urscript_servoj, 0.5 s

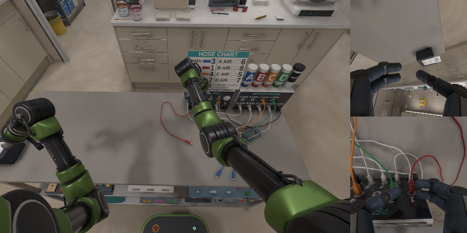R joints -16 45 54 -41 -104 -84, 709 -115 969, 5 0 -100, -4 100 0, 27, tips 0 -23 130, 12 21 130, -12 21 131. L joints 31 11 124 -56 -107 -87, 427 569 1088, 33 50 -81, -79 60 5, 27, tips 0 22 129, 12 -21 131, -12 -22 131. Torso joints 669. Base. Head 0 54. Camera 108 2 1665, 58 0 -82, 0 -100 0
servoj([-0.2765, 0.7884, 0.9504, -0.7070, -1.8145, -1.4635]) # right
rq_move(201) # right
set_thumb([0.000, -0.023, 0.130]) # right
set_index([0.012, 0.021, 0.130]) # right
set_middle([-0.012, 0.021, 0.131]) # right
servoj([0.5340, 0.1960, 2.1602, -0.9807, -1.8695, -1.5126]) # left
rq_move(201) # left
set_thumb([0.000, 0.022, 0.129]) # left
set_index([0.012, -0.021, 0.131]) # left
set_middle([-0.012, -0.022, 0.131]) # left
set_torso([0.669])
set_base([0.000, 0.000, 0.0000])
set_head([-0.0017, 0.9505])

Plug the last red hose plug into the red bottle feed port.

servoj([-0.1376, 0.4574, 1.6524, -0.8057, -1.9392, -1.6544]) # right
rq_move(202) # right
set_thumb([0.000, -0.022, 0.130]) # right
set_index([0.012, 0.022, 0.131]) # right
servoj([0.3957, 0.1074, 2.0778, -0.9714, -1.9660, -0.7491]) # left
set_middle([-0.012, -0.021, 0.131]) # left
set_head([0.0012, 0.9503])
